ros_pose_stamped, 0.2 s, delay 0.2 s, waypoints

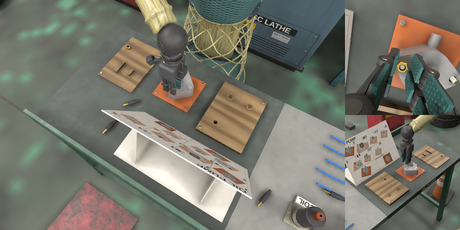R 713 -90 81, 0 0 -100, -97 26 0, 21. Camera 1184 45 824, -43 -12 -89, -27 96 0
pose: {position: {x: 0.7125, y: -0.0902, z: 0.0807}, orientation: {x: 0.608, y: -0.794, z: 0.001, w: 0.002}}
gripper: {position: 0.0214}

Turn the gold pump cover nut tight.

pose: {position: {x: 0.7127, y: -0.0898, z: 0.0811}, orientation: {x: 0.609, y: -0.793, z: 0.002, w: 0.001}}
gripper: {position: 0.0210}
